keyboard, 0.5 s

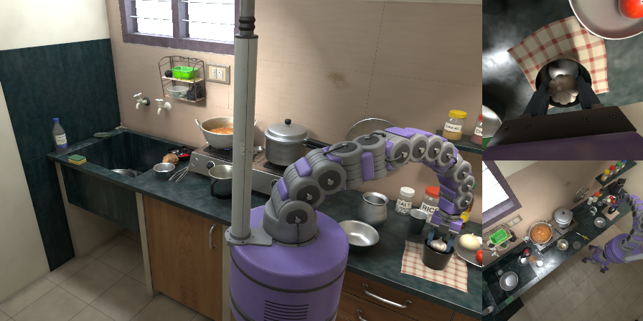R 761 844 1088, -1 100 0, 80 1 -60, 54. Base. Camera 933, 1 43 90, 100 -2 0

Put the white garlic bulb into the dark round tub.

> a1 f39 x5
